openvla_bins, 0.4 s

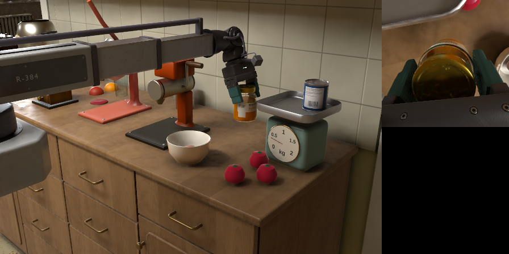R 171 -94 1297, 27 96 5, -74 24 -62, 69. Camera 554, -1 -94 -35

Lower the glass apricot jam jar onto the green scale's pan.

127 98 116 128 128 128 161
